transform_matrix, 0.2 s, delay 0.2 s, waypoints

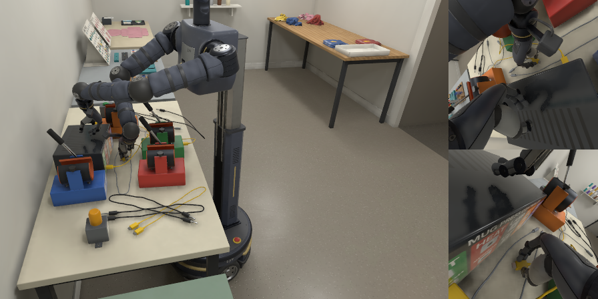R 424 -89 820, 12 -2 -99, -14 -99 0, 7, tips 2 36 122, 23 52 122, 9 65 128, -10 43 56, -22 42 51. L 558 -147 966, 50 -29 -82, 87 15 47, 28, tips 15 -25 124, 24 -68 126, 6 -68 125, -10 -40 66, -22 -39 60. Base. Camera 736 1316 1711, -45 -72 -52, -86 51 4
right matrix: 0.984 -0.138 0.115 0.424 -0.137 -0.990 -0.021 -0.089 0.117 0.005 -0.993 0.820; gripper: 0.007; thumb: 0.002 0.036 0.122; index: 0.023 0.052 0.122; middle: 0.009 0.065 0.128; ring: -0.010 0.043 0.056; little: -0.022 0.042 0.051
left matrix: 0.017 0.868 0.497 0.558 0.944 0.149 -0.293 -0.147 -0.328 0.474 -0.817 0.966; gripper: 0.028; thumb: 0.015 -0.025 0.124; index: 0.024 -0.068 0.126; middle: 0.006 -0.068 0.125; ring: -0.010 -0.040 0.066; little: -0.022 -0.039 0.060
base: 0.000 0.000 0.000

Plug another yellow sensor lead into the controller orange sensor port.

right matrix: 0.984 -0.145 0.104 0.423 -0.144 -0.989 -0.017 -0.087 0.106 0.002 -0.994 0.813; gripper: 0.024; thumb: 0.010 0.027 0.123; index: 0.024 0.066 0.125; middle: 0.007 0.071 0.126; ring: -0.010 0.042 0.059; little: -0.022 0.040 0.053
left matrix: 0.023 0.867 0.497 0.560 0.943 0.147 -0.299 -0.146 -0.332 0.475 -0.815 0.965; thumb: 0.015 -0.026 0.124; middle: 0.006 -0.069 0.126; little: -0.021 -0.039 0.060
base: 0.000 0.000 0.001
